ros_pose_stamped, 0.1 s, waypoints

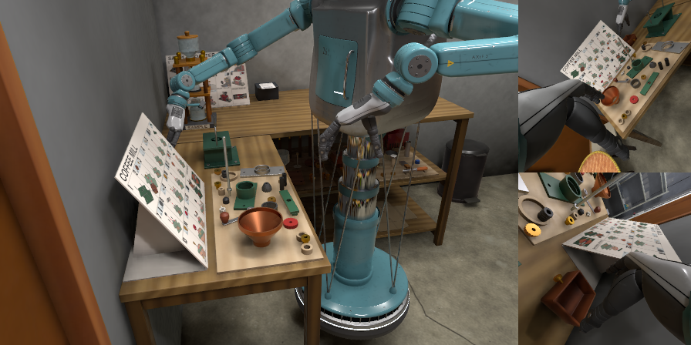R 620 -205 115, 39 -10 -92, 26 97 0, 72, tips 15 -12 123, 16 105 124, 6 43 74. L 309 350 242, 0 0 -100, -86 50 0, 96, tips 15 12 123, 21 -106 124, 4 -106 125. Base. Camera 780 963 588, -33 -83 -46, -92 40 -5
right_pose: {position: {x: 0.6200, y: -0.2051, z: 0.1153}, orientation: {x: 0.128, y: 0.970, z: -0.026, w: 0.204}}
right_gripper: {position: 0.0716}
right_thumb: {thumb_x: 0.0152, thumb_y: -0.0123, thumb_z: 0.1230}
right_index: {index_x: 0.0158, index_y: 0.1055, index_z: 0.1238}
right_middle: {middle_x: 0.0060, middle_y: 0.0432, middle_z: 0.0745}
left_pose: {position: {x: 0.3089, y: 0.3498, z: 0.2415}, orientation: {x: -0.498, y: 0.867, z: 0.000, w: 0.002}}
left_gripper: {position: 0.0960}
left_thumb: {thumb_x: 0.0151, thumb_y: 0.0120, thumb_z: 0.1231}
left_index: {index_x: 0.0212, index_y: -0.1056, index_z: 0.1242}
left_middle: {middle_x: 0.0041, middle_y: -0.1062, middle_z: 0.1253}
base: {forward: 0.0000, left: 0.0000, turn_left: 0.000}

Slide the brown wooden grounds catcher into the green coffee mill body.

right_pose: {position: {x: 0.6272, y: -0.2081, z: 0.0906}, orientation: {x: 0.128, y: 0.970, z: -0.028, w: 0.206}}
right_gripper: {position: 0.0713}
right_thumb: {thumb_x: 0.0150, thumb_y: -0.0120, thumb_z: 0.1231}
right_index: {index_x: 0.0159, index_y: 0.1056, index_z: 0.1242}
right_middle: {middle_x: 0.0062, middle_y: 0.0438, middle_z: 0.0750}
left_pose: {position: {x: 0.3090, y: 0.3500, z: 0.2414}, orientation: {x: -0.502, y: 0.865, z: 0.001, w: 0.000}}
base: {forward: 0.0000, left: 0.0001, turn_left: 0.000}
